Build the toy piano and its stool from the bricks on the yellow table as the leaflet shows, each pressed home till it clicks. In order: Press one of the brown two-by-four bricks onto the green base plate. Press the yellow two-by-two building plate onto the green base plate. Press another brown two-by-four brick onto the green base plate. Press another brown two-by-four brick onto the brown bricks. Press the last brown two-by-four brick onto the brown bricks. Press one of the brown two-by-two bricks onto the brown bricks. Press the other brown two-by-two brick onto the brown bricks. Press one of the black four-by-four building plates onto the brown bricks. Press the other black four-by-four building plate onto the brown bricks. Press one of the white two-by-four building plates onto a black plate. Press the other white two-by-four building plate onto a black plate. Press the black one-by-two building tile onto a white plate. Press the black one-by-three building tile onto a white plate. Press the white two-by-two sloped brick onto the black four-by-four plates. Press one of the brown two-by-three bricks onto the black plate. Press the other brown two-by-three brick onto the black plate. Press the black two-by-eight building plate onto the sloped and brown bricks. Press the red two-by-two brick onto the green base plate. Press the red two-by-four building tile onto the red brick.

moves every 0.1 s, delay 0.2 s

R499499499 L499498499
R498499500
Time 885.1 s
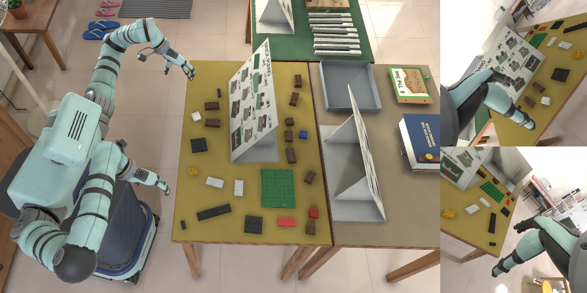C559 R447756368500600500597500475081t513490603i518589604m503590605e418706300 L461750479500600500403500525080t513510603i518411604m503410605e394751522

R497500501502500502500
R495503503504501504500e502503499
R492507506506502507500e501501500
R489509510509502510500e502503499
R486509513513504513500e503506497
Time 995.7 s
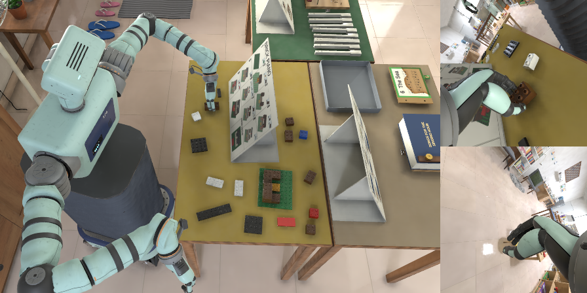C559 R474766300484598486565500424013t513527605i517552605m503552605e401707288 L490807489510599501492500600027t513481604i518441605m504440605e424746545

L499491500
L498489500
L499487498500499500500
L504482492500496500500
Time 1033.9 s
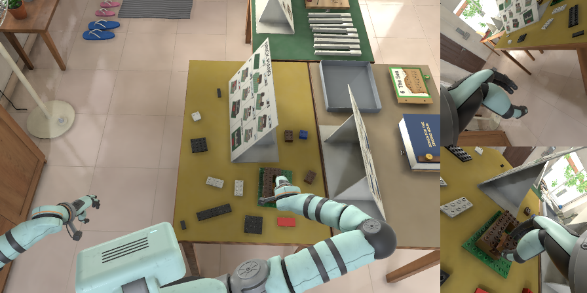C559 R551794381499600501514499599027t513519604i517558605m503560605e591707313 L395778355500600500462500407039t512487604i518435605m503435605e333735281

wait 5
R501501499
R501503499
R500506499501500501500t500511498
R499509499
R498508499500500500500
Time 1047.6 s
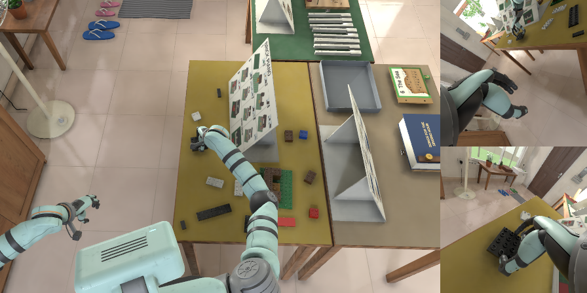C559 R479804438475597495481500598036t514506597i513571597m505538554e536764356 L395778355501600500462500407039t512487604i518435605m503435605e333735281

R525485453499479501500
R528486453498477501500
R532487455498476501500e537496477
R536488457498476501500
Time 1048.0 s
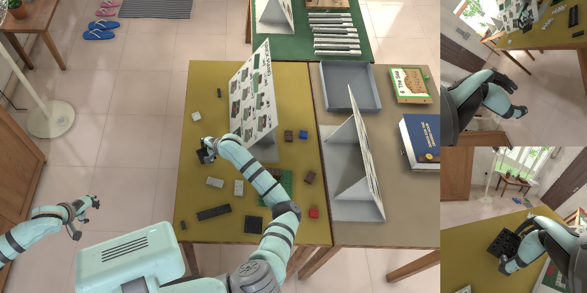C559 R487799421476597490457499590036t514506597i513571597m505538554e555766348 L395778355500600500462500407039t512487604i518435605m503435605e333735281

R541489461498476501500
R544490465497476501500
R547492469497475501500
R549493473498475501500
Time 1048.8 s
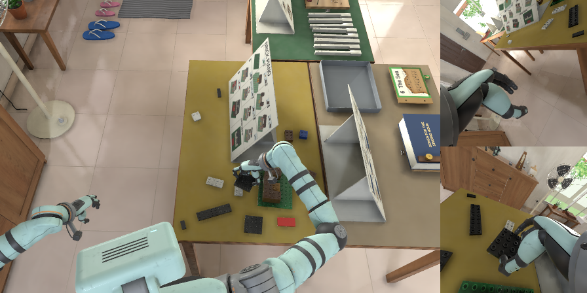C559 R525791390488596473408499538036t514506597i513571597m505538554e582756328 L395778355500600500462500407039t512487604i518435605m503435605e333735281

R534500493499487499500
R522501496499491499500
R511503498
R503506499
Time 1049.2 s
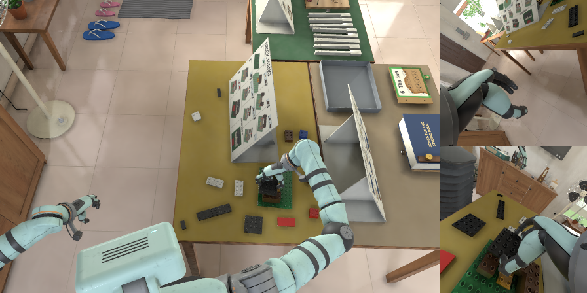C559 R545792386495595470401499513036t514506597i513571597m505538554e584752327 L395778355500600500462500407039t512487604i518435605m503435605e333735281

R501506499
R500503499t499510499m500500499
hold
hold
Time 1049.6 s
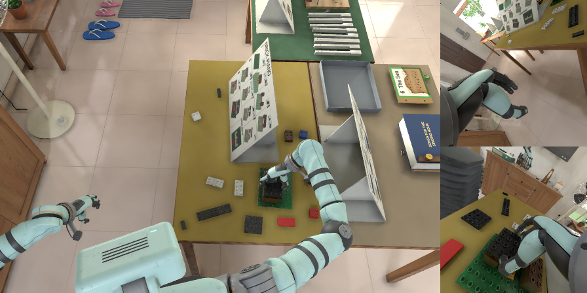C559 R548794385497595469400500509036t514506597i513571597m505538554e584753328 L395778355500600500462500407039t512487604i518435605m503435605e333735281

R500499499
hold
hold
hold
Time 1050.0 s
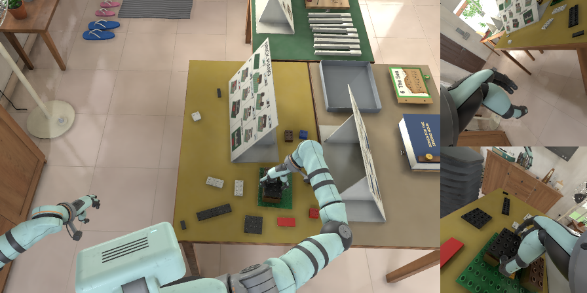C559 R548795385497595469400500509036t513506597i513572597m505538553e583753328 L395778355500600500462500407039t512487604i518435605m503435605e333735281

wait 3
R499500498497499500500
R498502498495499499500
R498502499497499499500
R499502499
R500501499
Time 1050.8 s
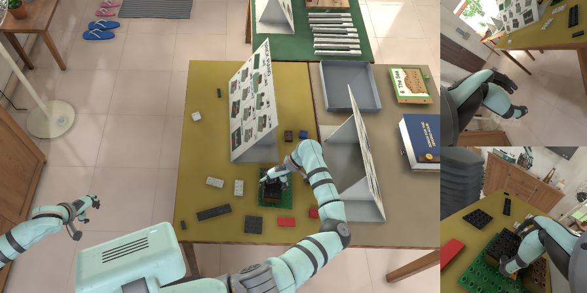C559 R548796385498594465400501508036t513506597i513572597m505538553e582753330 L395778355500600500462500407039t512487604i518435605m503435605e333735281

R500501499
R500501499
R500501499
R500501499
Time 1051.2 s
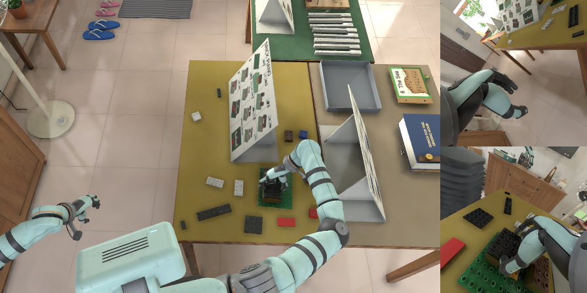C559 R548797385498593464400501508036t513506597i513572597m505538553e582754330 L395778355500600500462500407039t512487604i518435605m503435605e333735281

R500502499
Rt501509499
hold
hold
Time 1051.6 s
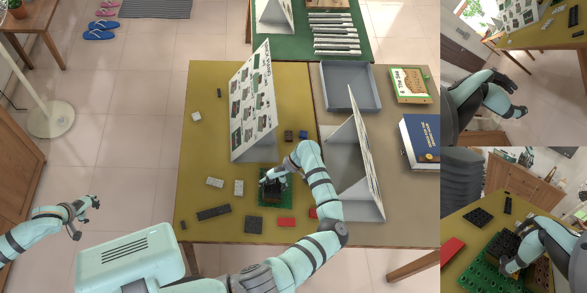C559 R548798385498593464400501508036t513506596i513572596m505538553e582754330 L395778355500600500462500407039t512487604i518435605m503435605e333735281

R500500499
hold
R500499499500501500500
R501499500
hold
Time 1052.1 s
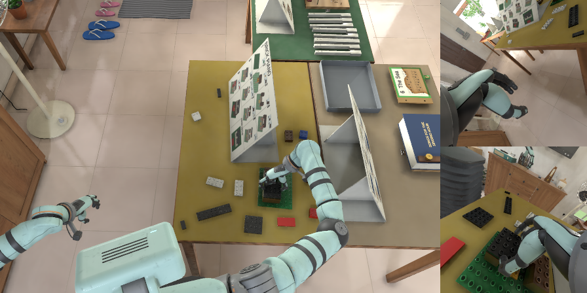C559 R548798385498593464400501508036t514506596i513571596m505538553e582754330 L395778355500600500462500407039t512487604i518435605m503435605e333735281

hold
hold
hold
R500500499
R500501498
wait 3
R500500498t500505500i500496500
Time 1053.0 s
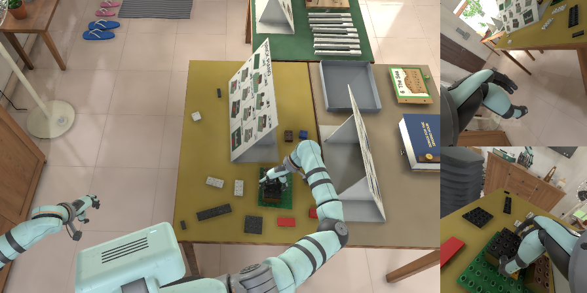C559 R548798385498593464400501509036t513506596i513571596m505538553e582754330 L395778355500600500462500407039t512487604i518435605m503435605e333735281

R500499498t500501500i500499500
Rt500499501i500501501
R500498499t500498503i500502503
R500494498504500499500i500503504
R499491498508500498500t500497504i500503505
R498491496509500498500t500497503i500504504m500499503
R496492495509501498500t500499501i500501499m500499510
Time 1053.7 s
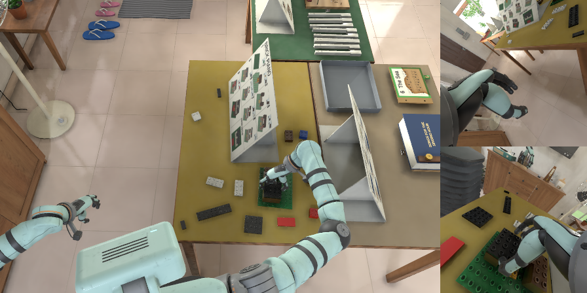C559 R548797385499595468400502509040t513504599i513574600m505538553e583754329 L395778355500600500462500407039t512487604i518435605m503435605e333735281

R495494495512501497500t500506493i500492489
R496496495514501496500t500511489i500490489
R497498497510500497500t500510491i501491493
R499500498t500508495i501491498
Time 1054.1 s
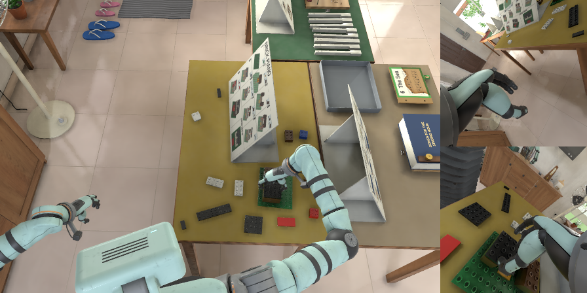C559 R546794384503599485401505510035t513506598i513571596m505536561e587753323 L395778355500600500462500407039t512487604i518435605m503435605e333735281

R500502499t501509498i501489500
Rt501510499i500495500
R500501499i501495500
R500501498t500500499i501496498m500500499
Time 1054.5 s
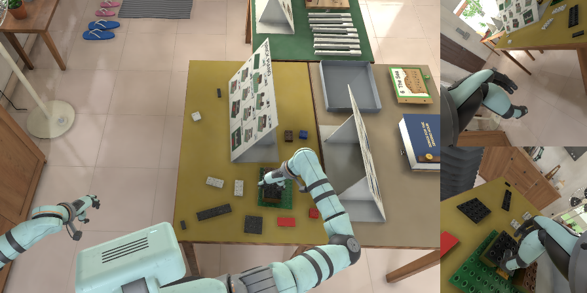C559 R546795384505599491401506510018t514517591i514559592m505537563e588754319 L395778355500600500462500407039t512487604i518435605m503435605e333735281

R500501498t499494500i500498500m500499500
R499501499t500499500i500499500m500499500
R499501499t501502501m500500501
R500501499t501504500m500501500
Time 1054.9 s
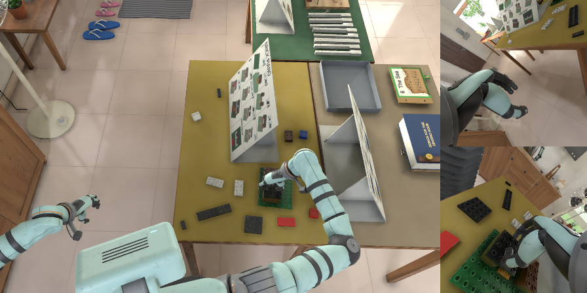C559 R546796384505599491401506510014t514520590i515555591m505537562e588755319 L395778355500600500462500407039t512487604i518435605m503435605e333735281

R500501499t500502499i500497499
R500501499t500508497i501491496m500500498
R500501499t500501500i500498500m500499500
R499502499i499503501m500500501
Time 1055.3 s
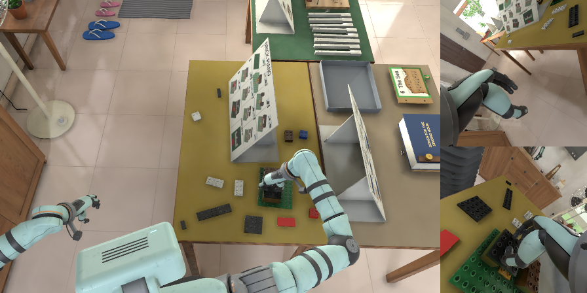C559 R546797384505599491401506510012t514522590i515555591m505537562e587756319 L395778355500600500462500407039t512487604i518435605m503435605e333735281

R499506499m500500501
R500510499e495511500
R501514499i499505503
R501517499
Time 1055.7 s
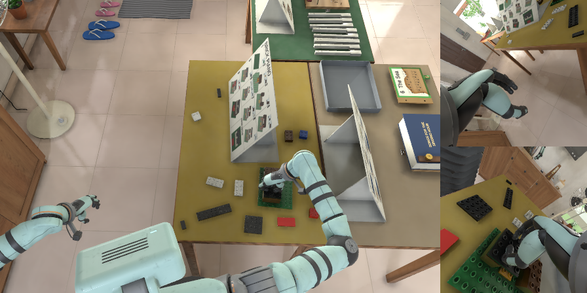C559 R546799384505599491401506510008t514523589i515552589m505536562e587757319 L395778355500600500462500407039t512487604i518435605m503435605e333735281

R501517499i499506504
R501518499t500499503i498507505
R501517499499500500500i498508506
Rt500499504i498509507
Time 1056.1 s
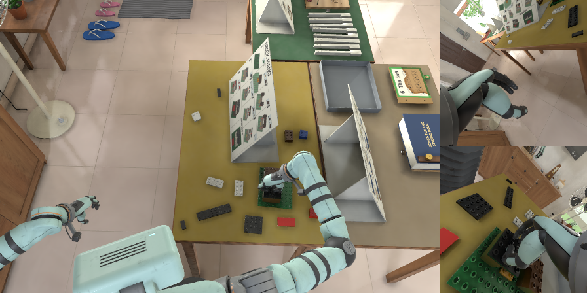C559 R546800384505600492401506511008t514524588i516552587m505536562e586759319 L395778354501600500462500407039t512487604i518435605m503435605e333735281

Rt500498504i498510508
Ri497511508
R501516498t500497505i497512509
R501511498i497514509
R501505499i497515509
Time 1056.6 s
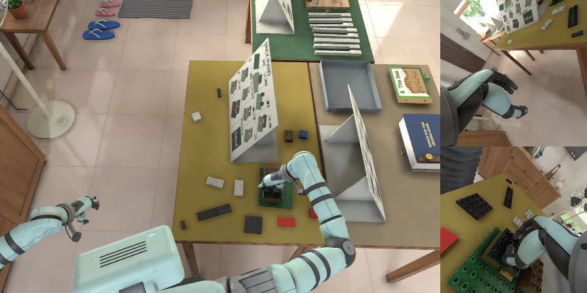C559 R546800384504600492401505511007t514524589i515552588m505536562e586759319 L395778354501600500462501407039t512487604i518435605m503435605e333735281

R501501499t500496504i496516508
R501498498t500494503i497517506
R501496498t500494502i497517504
R500493499t500498499
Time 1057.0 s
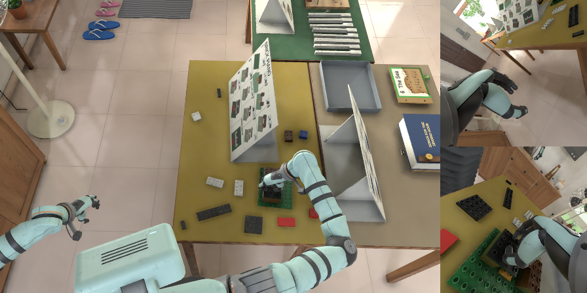C559 R546798384504599491401505510011t514522593i514556593m505536562e586758319 L395778355500600500462500407039t512487604i518435605m503435605e333735281

R500486499t500501497
R499479497t499496497i500502496
R493483487498500501500t499487501i501503499
R487490477496501502500t499483508i501508506
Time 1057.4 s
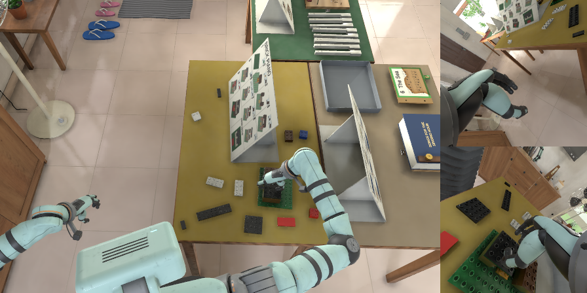C559 R546794384505599491401506510021t514519592i512571596m505536562e588755319 L395778355500600500462500407039t512487604i518435605m503435605e333735281

R480498465494501503500t499485510i500509509
R474505456492500504500
R474511456492500504500e504511480
R477515461493501504500t500498501
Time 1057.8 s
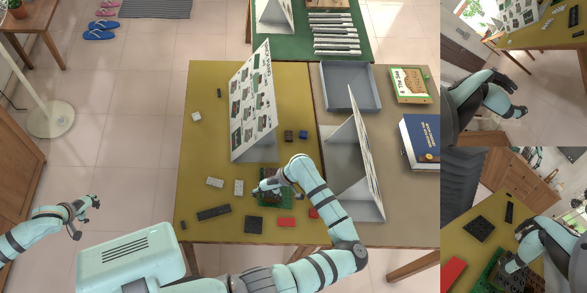C559 R539791372502599484401504511043t513502600i512580602m505536562e591751314 L395778355500600500462500407039t512487604i518435605m503435605e333735281

R483515471494501503500
R489511481496500502500
R495508490
R499505496
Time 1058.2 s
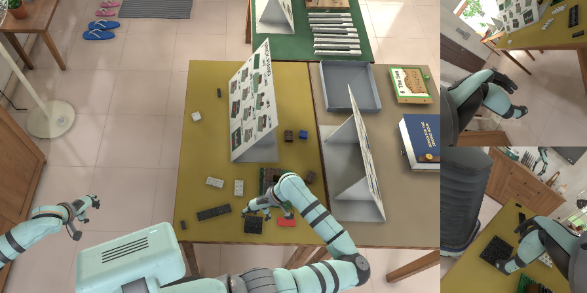C559 R530798357497597475401500512046t513500602i512580603m505536562e592756306 L395778355500600500462500407039t512487604i518435605m503435605e333735281

hold
hold
hold
R502504500
R504510501500499500500
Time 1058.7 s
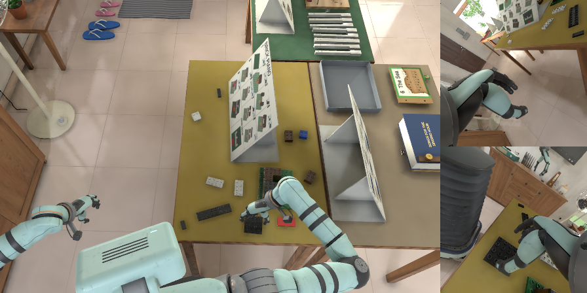C559 R529800356497597474401500512046t513499602i512580603m505536562e592758305 L395778355500600500462500407039t512487604i518435605m503435605e333735281

R503518501
R501524500
R500519499
R499511499
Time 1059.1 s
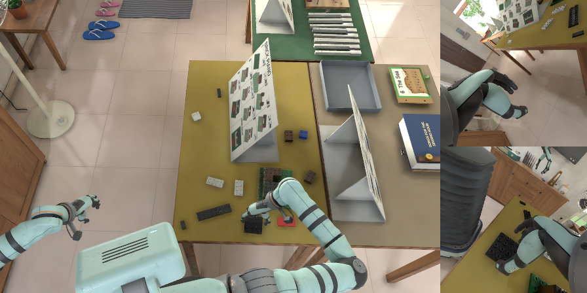C559 R530805356497596474401500511046t513499602i512580603m505536562e591761304 L395778355500600500462500407039t512487604i518435605m503435605e333735281

R500506499t499500500
R501507498t498503499i500497497
R501507498t499506494i501495494
Rt499507494i500494495
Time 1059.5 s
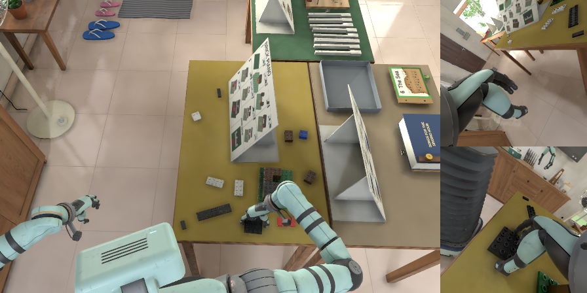C559 R530810356497597475401500511047t514498602i512580603m505536562e589764304 L395778355500600500462500407039t512487604i518435605m503435605e333735281

Rt499507494i500495494
Rt498506495i500495496
Rt498504501i500494501
Rt499506502i501493502m500500498
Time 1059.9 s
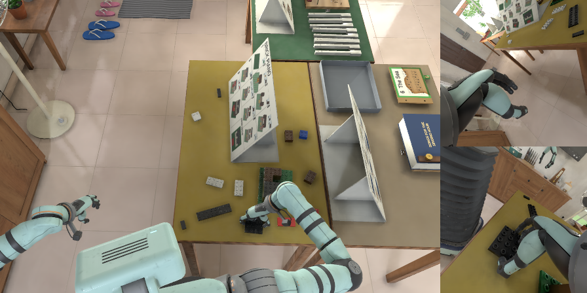C559 R530811356498597474401500511040t514503596i513576597m505536562e589764304 L395778355500600500462500407039t512487604i518435605m503435605e333735281

Rt499505503m500500497
hold
Rm500500497
hold
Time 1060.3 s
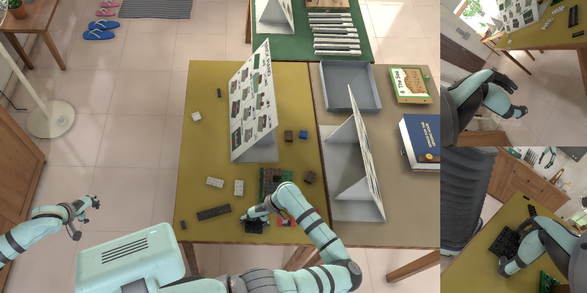C559 R530811356497597474401500511039t514504596i513574597m505536561e589764304 L395778355500600500462500407039t512487604i518435605m503435605e333735281

hold
R500501498
R500500498
hold
R501499499
R501497499
R500496498
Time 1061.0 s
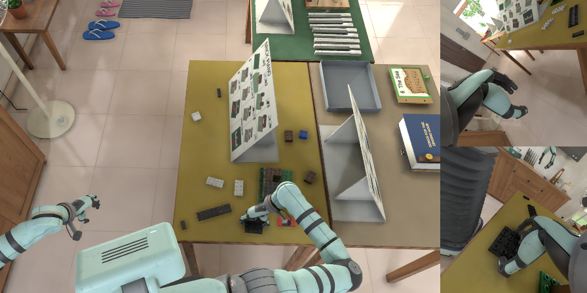C559 R530811356497597474401500511039t514504597i513574597m505536558e589764304 L395778355500600500462500407039t512487604i518435605m503435605e333735281

R500496498
R500495499t500505499
R500489499i500496500m500501499
R501483500t500506499i500495499m500501498e502493503
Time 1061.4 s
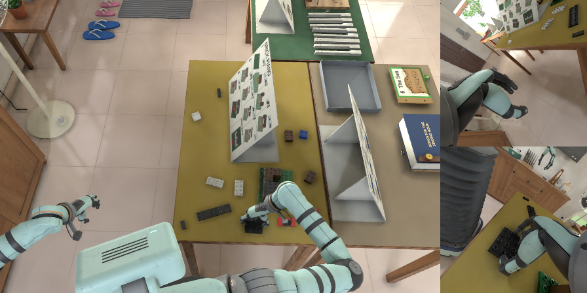C559 R530810356497597474401500511035t514506597i513572597m505536558e590763304 L395778355500600500462500407039t512487604i518435605m503435605e333735281

R503479505i500493499e502491508
R505476512499500500500t500507500m500500498e502487514
R509469521t500508499i501491499m500500498
R513464528499500500500t500509499m500500498
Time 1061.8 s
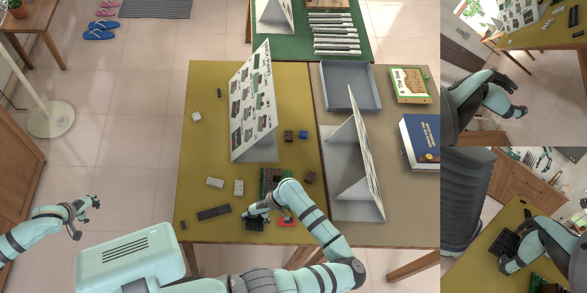C559 R531803357497597474401500511036t513507596i513572597m505537556e591760305 L395778355500600500462500407039t512487604i518435605m503435605e333735281

R516471536m500500498
R519481543499500500500
R521490547
R522497549499501500500
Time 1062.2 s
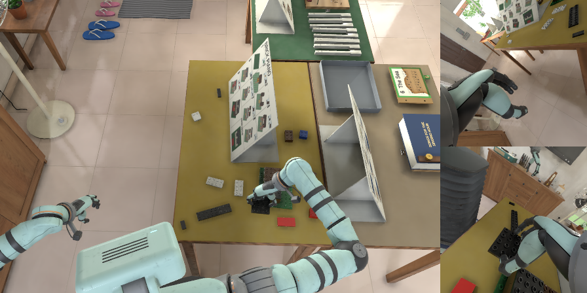C559 R536790370497596473401500511035t513507596i513572597m505537554e590751316 L395778355500600500462500407039t512487604i518435605m503435605e333735281

R520503545
R517506539500500499500
R512507528
R507507518
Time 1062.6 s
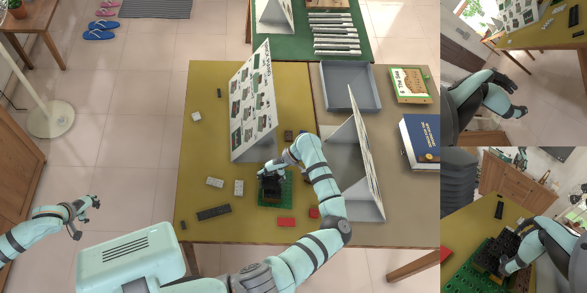C559 R546789391496595470401499511035t513507596i513572597m505537553e581750333 L395778355500600500462500407039t512487604i518435605m503435605e333735281

R503507508501500498500
R500508501
R500507498
R499504498
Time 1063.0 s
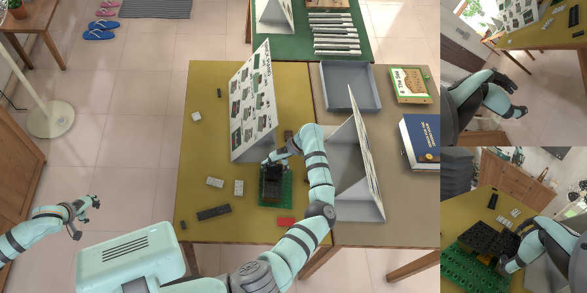C559 R549792401496595470401500511035t513507596i513572597m505537553e573751342 L395778355500600500462500407039t512487604i518435605m503435605e333735281

R499501499
hold
hold
hold
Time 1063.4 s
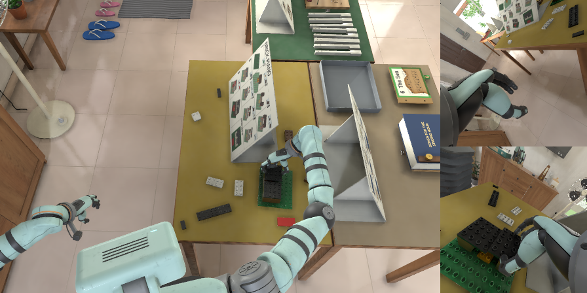C559 R550795401497595470401500511035t513507596i513572597m505537553e573752342 L395778355500600500462500407039t512487604i518435605m503435605e333735281

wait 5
R500500499498501501500
R500502499497501501500
R500504499
R500504499
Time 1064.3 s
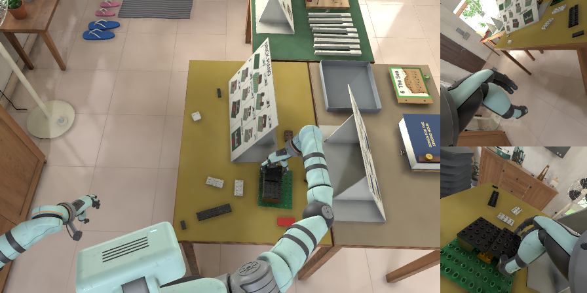C559 R550795401496595468401500512035t513507596i513572597m505537553e572752342 L395778355500600500462500407039t512487604i518435605m503435605e333735281

R499503499
R499502498
R500501498
R500501499
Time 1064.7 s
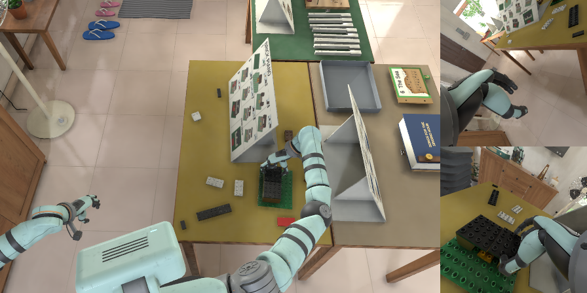C559 R549798401496595468401500512035t513507596i513572597m505537553e571753343 L395778355500600500462500407039t512487604i518435605m503435605e333735281

R500503499
hold
hold
hold
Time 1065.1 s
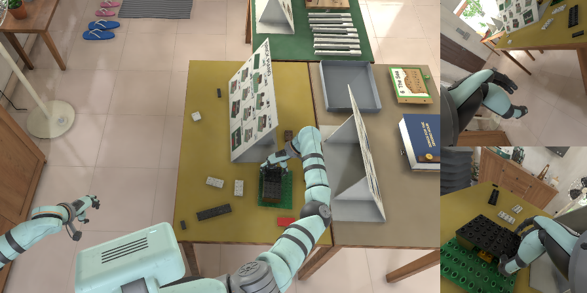C559 R549798401496595468401500512036t514506596i514572597m505537553e571753343 L395778355500600500462500407039t512487604i518435605m503435605e333735281

hold
R501502498
R501500498
hold
R502500498
hold
R502500498
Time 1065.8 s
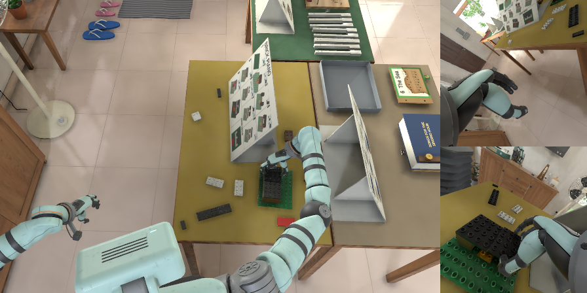C559 R549798401496595468401500512036t514506596i514572597m505537553e571753343 L395778355500600500462500407039t512487604i518435605m503435605e333735281

hold
hold
R500501499
R499503499
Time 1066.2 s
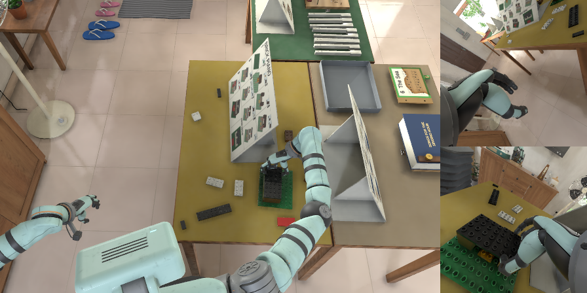C559 R550798401496595468401500512035t514507596i514572597m505537553e571753343 L395778355500600500462500407039t512487604i518435605m503435605e333735281

hold
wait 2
R500500498t500505500i499495499
R500499498t500501500i499500500
Rt500499501i500501501
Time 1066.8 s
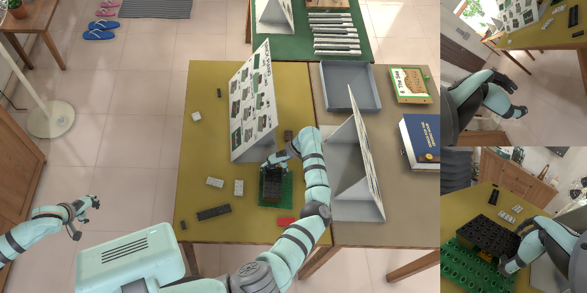C559 R550798401496595468401500512036t514506596i514572597m505537553e571753343 L395778355500600500462500407039t512487604i518435605m503435605e333735281

R500498499t500498503i500502503
R500495498503500499500t499498503i500503504
R500491498506500498500t500497504i500503505
R498490500508500497500t501496504i501503504
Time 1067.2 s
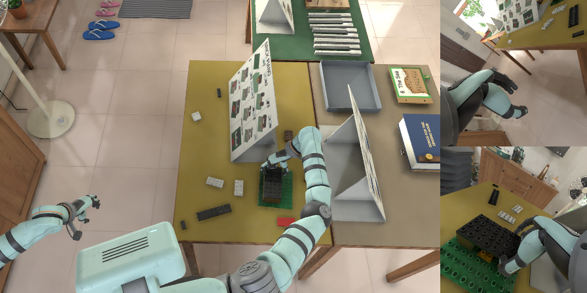C559 R550798401496595468401500512037t514505597i513573598m505537553e571753343 L395778355500600500462500407039t512487604i518435605m503435605e333735281

R496491503509499497500t500499501i499500498m500499509
R496494504511499496500t500507493i500492489
R496496503512499495500t499511489i499490489
R498498501508500497500t499510491i500491493
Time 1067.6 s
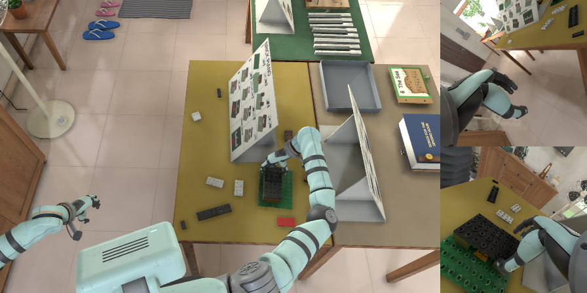C559 R549795402500598479401503511043t514501602i514576602m505537555e575753339 L395778355500600500462500407039t512487604i518435605m503435605e333735281

R499500499503500500500t500508495i501491498
R499501499t501508498i501489499
R500501499t502510499i501495500
R500501499t501507500i500497500
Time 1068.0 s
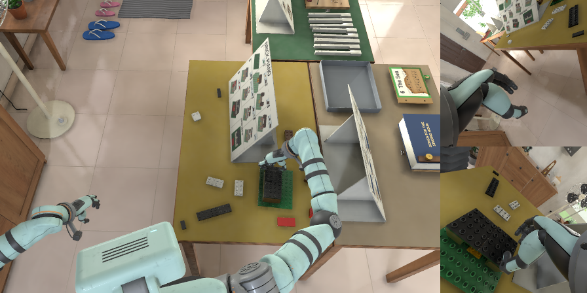C559 R548794404505599491401506511024t513513591i513564592m505536562e577754336 L395778355500600500462500407039t512487604i518435605m503435605e333735281

R500502499t500501499i501496498m500500499
Rt499495500i500498500m500501500
R500501498t500499500
R499501499t501503500m500500501
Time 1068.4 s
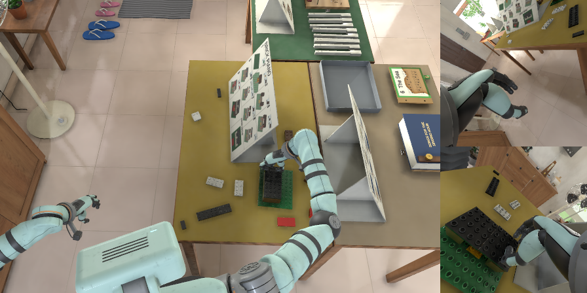C559 R548796404504599491401505511012t514522591i514557591m505536562e577754336 L395778355500600500462500407039t512487604i518435605m503435605e333735281

R499501499t501504500
R500501499t500505498i501494498m500500499
R500501499t500510496i502488495m500500497
R500501499t500501500i500499500m499500500
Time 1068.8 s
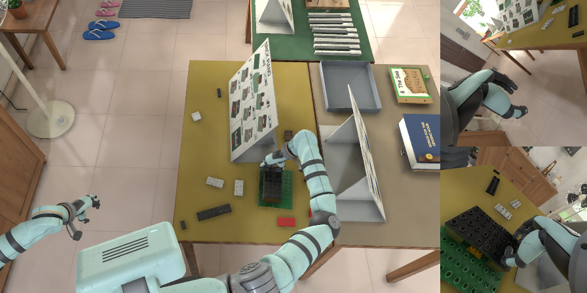C559 R548797404504599491401505511012t515522591i514556592m505537562e577755336 L395778355500600500462500407039t512487604i518435605m503435605e333735281

R500502498i499505502m500500501
R499506498t500495502
R499511499
R500514499i499505502
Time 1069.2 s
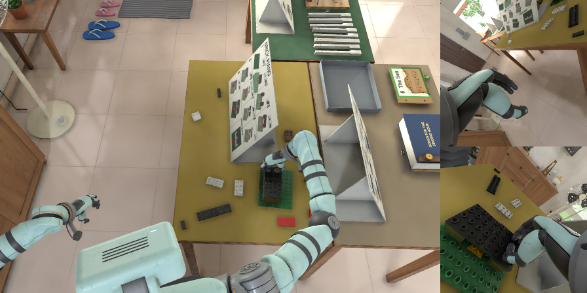C559 R548798404504599491401505511005t515526589i515551590m505536562e577756336 L395778355500600500462500407039t512487604i518435605m503435605e333735281

R500517498t500499502i499507504
R500518499i499508504
R501517499t500498503i498509506
Rt500498504i498510507
